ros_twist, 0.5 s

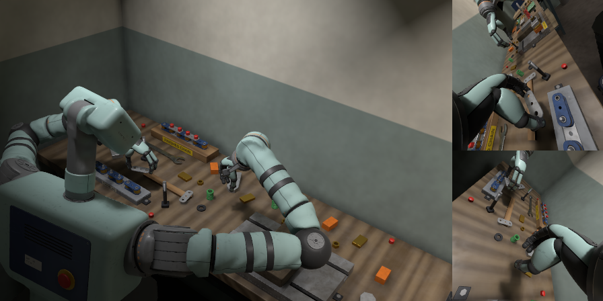R 472 -185 126, 0 0 -100, 58 81 0, 26, tips 13 20 104, 17 59 105, 4 58 105. L 450 109 88, 1 0 -100, -26 97 0, 57, tips 13 -4 104, 18 -74 105, 3 -73 105. Base. Camera -497 -643 942, 75 37 -55, 46 -89 4

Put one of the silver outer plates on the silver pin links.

right_twist: {linear: {x: 0.000, y: 0.001, z: 0.000}, angular: {x: 0.00, y: 0.00, z: 0.00}}
right_gripper: {position: 0.026}
right_thumb: {thumb_x: 0.000, thumb_y: 0.000, thumb_z: 0.000}
right_index: {index_x: 0.000, index_y: 0.000, index_z: 0.000}
right_middle: {middle_x: 0.000, middle_y: 0.000, middle_z: 0.000}
left_twist: {linear: {x: -0.048, y: 0.096, z: -0.050}, angular: {x: -0.01, y: 0.01, z: -0.78}}
left_gripper: {position: 0.042}
left_thumb: {thumb_x: 0.000, thumb_y: 0.000, thumb_z: 0.000}
left_index: {index_x: 0.000, index_y: 0.000, index_z: 0.000}
left_middle: {middle_x: 0.000, middle_y: 0.000, middle_z: 0.000}
cmd_vel: {linear: {x: 0.000, y: 0.000}, angular: {z: 0.000}}
